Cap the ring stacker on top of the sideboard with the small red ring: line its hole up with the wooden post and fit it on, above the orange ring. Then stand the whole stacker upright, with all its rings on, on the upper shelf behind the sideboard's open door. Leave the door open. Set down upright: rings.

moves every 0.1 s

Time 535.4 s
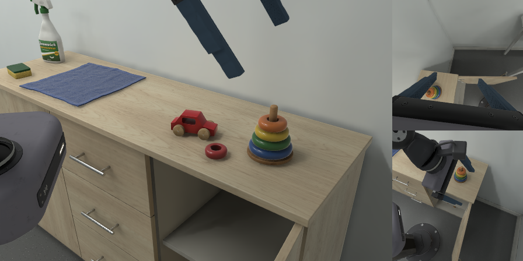C528 R525537385554584497446532422128e414472363

hold
R500502500
R500508500e500508500
R500515500e500517500
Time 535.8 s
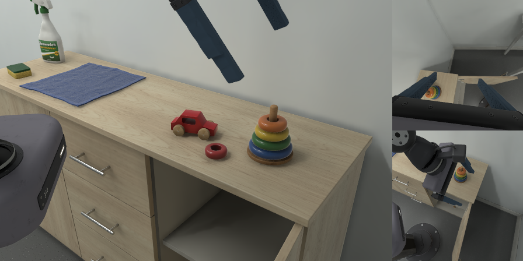C528 R524540385554584497446532422128e414473363

R500521500e500521500
R500526500e500521500
R500525500e500521500
R500523500e500521500
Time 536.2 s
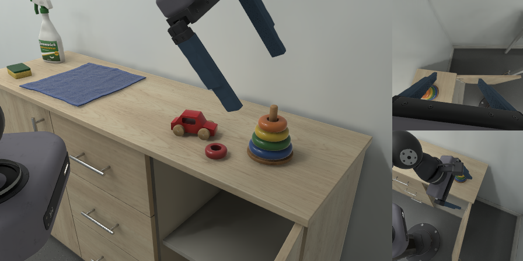C528 R525549385554584497446532422128e414482363

R500520500e500520500
R500520500e500520500
R500519500e500520500
R500519500e500520500
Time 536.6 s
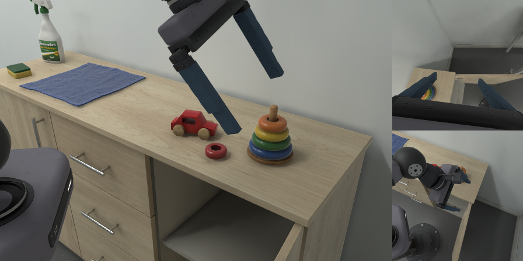C528 R525560385554584497446532422128e414491363

R500518500e500520500
R500514500e499520500
R500507500e499513500
hold
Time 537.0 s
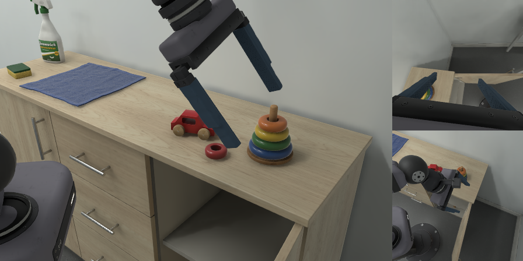C528 R525564385554584497446532422128e414499363

hold
hold
hold
R499503505499498499460
R497507512498496498460
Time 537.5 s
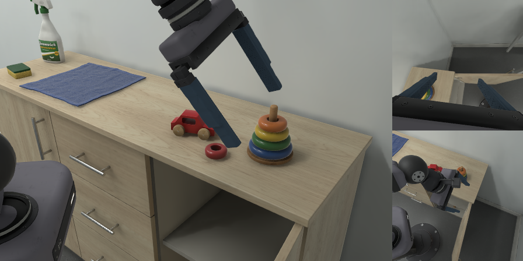C528 R524565386555584497447532422113e413499363

R494513522496494497464
R492518531495492496500
R490523538494489496500
R489525542493487495500
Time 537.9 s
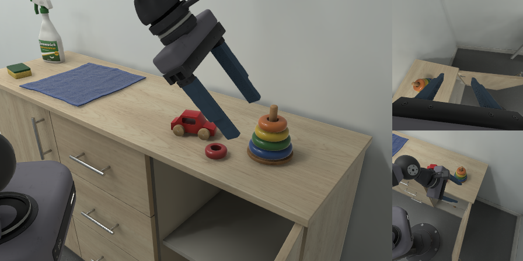C528 R521572398560580498459528414077e414499361

R489526545493487494500
R489526545493487494500
R489527545493487495500
R489526544493487495500
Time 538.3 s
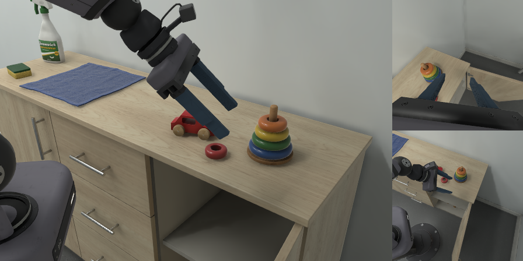C528 R515584418567575501479520404077e421499366

R489526544493487494500
R488526545493487494500
R488526545493487495500
R489525544493487495500
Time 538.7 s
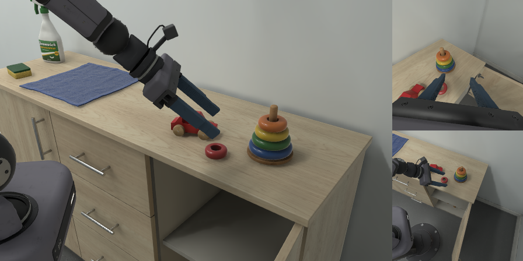C528 R510595437572569506499510400077e429500379

R490523540494488495500
R491519535495489496500
R493514525496492497500
R496509516498495498500
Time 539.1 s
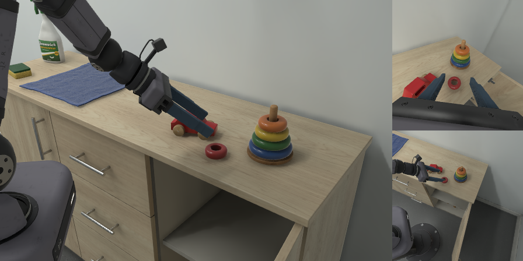C528 R506604452575565512515500401077e432505393

R498504508
R499501502500499500500
hold
hold
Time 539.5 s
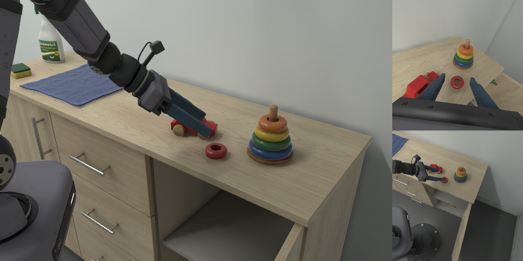C528 R505605454576564513517500401077e432505394

hold
hold
hold
R503504500
R506509500
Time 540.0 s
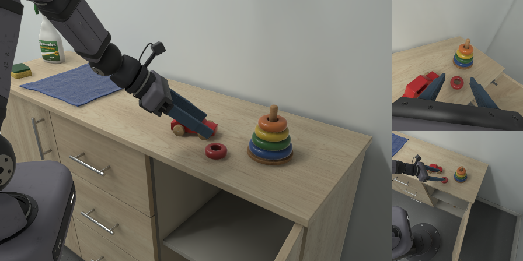C528 R506606454575564513517500401077e432506395

R511516501
R514521501
R514525500
R511527500
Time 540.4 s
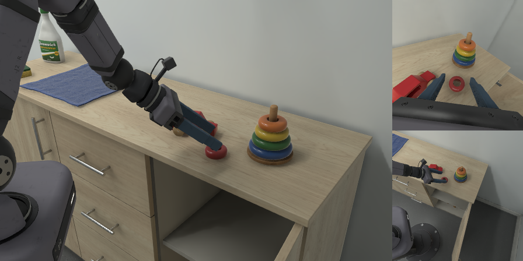C528 R512616454575564513517500401077e437510401

R508522500
R504516501
R502511500
R501508500
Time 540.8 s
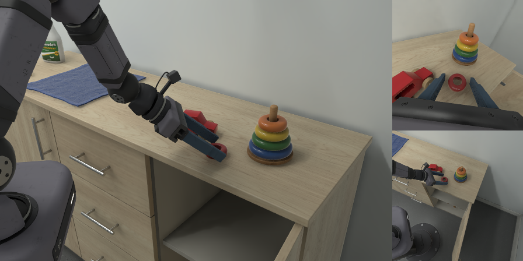C528 R513623454575564513517500401077e441514406

R501505500
hold
hold
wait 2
R500500500500500500460
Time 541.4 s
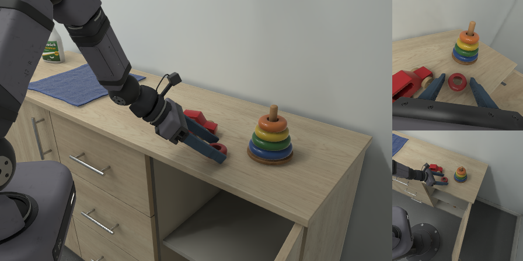C528 R514624455575564513517500401077e441514407

R500500500500500500460
R500500500500500500460
R500500500500500500490
R500500500500500500490
R500500500500500500490
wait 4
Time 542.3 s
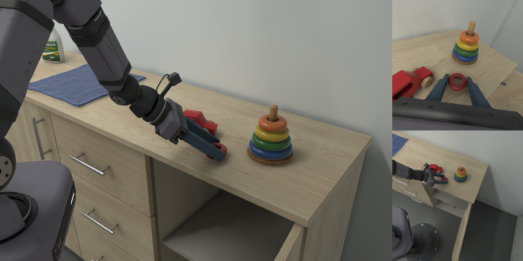C528 R514624455575564513517500401056e441514407

R501495500
R503488500500501500500
R506478499500502500500
R508469499500503500500
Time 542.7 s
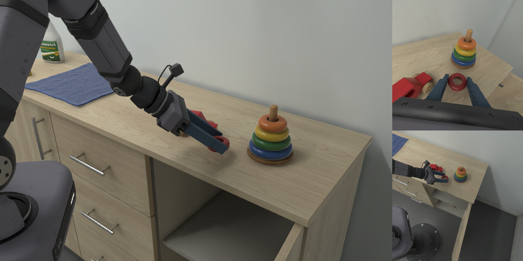C528 R515617454576564512515500401056e440512404

R512460499500504500500
R516454500500505500500
R522454500500505500500
R528457499500505500500
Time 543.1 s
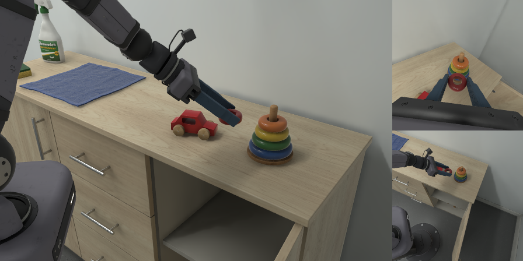C528 R524597454576565506508500400056e438507396

R536464499500506500500
R541471500500506499500
R541482500499505499500
R538491500499504499500
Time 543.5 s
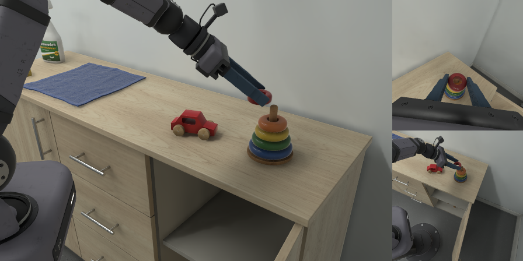C528 R541586455576565499499500400056e444510397

R529496500
R518499501500501499500
R508500501
R502500500
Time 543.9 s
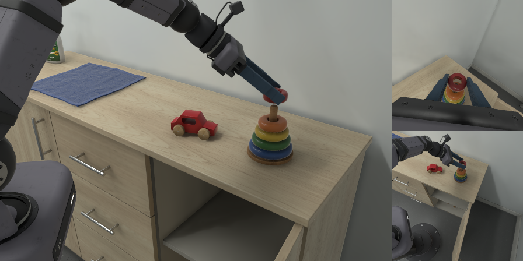C528 R548586455577564498498499400056e449513400

hold
hold
hold
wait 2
R500505500
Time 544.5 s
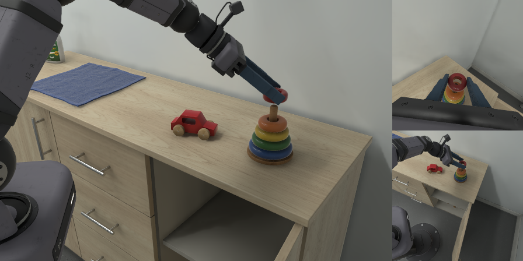C528 R548586455577564498498500400056e449513400

R500511501
R500517501
R500520500
R500520500
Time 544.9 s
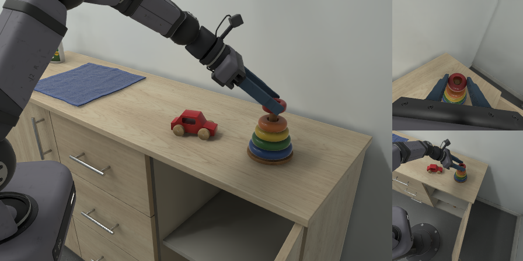C528 R548594455577564498498499400056e450515402

R500517500
R499513500
R499509500
R500504500
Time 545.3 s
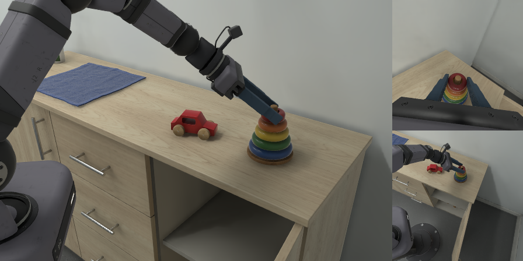C528 R548599455577564498498499400056e451517403

hold
hold
R500501500500500500514
hold
hold
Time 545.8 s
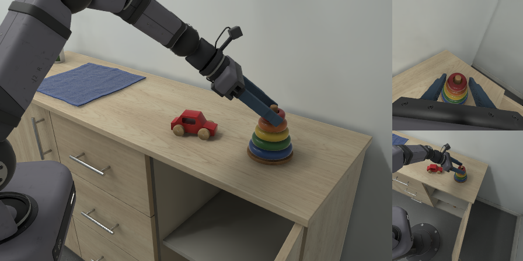C528 R548599455577564498498500400070e451517403

hold
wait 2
R500499500500501498500
R501497500500501495500
R500496500500501491500
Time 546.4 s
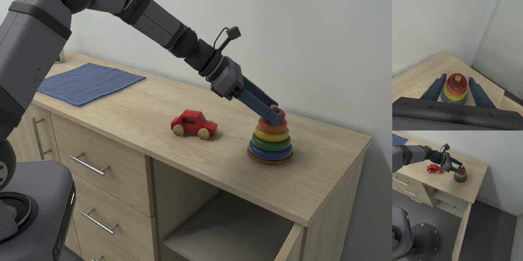C528 R548598455579561497497500400070e451517404

R500494499499502488500
R500493500499502485500
R500492500499502483500
R500492501499502483500
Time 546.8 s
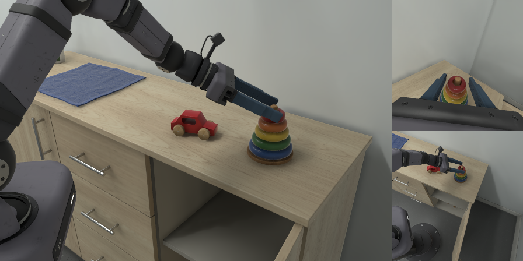C528 R548596455590543495494500400070e450519408

R499493501499502485500
R499495500499501490500
R499496500500501494500
R500498500500501497500
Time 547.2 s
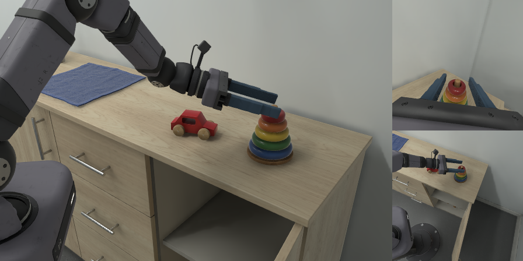C528 R547593455596528492492500400070e449522412

hold
hold
hold
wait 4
R500500500500500500460
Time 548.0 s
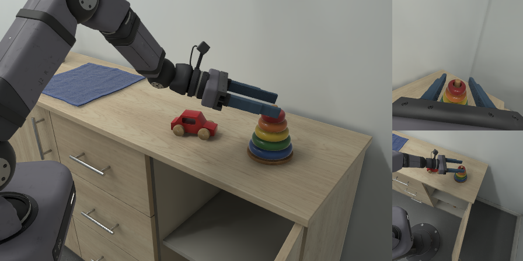C528 R547593455596527492492500400070e450523412

R500500500500500500460
R500500500500500500460
R500500500500500500469
hold
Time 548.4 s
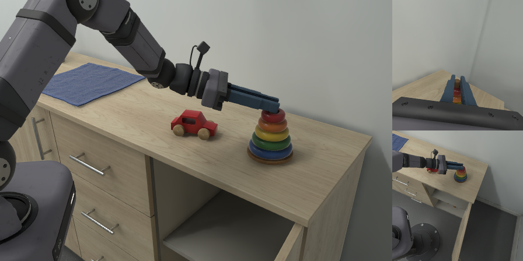C528 R547593455596527492492500400016e450523412

hold
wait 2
R500494500
R499488499
R496480496
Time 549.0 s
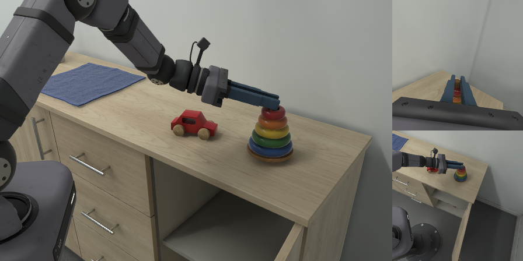C528 R547590455596527492492500400016e449521411

R491477492500501499500
R483481484500503499500
R475489476500504499500
R467496469500504499500
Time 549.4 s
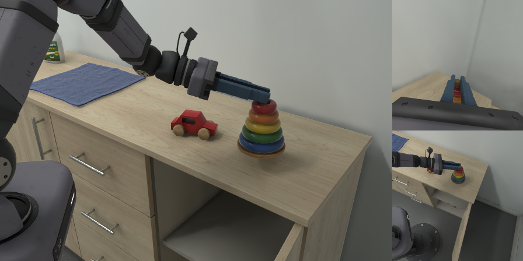C528 R539584446596527489488500401016e444515405

R462498465500505499500
R460499463500506500500
R460500463500507500500
R460500462500507499500
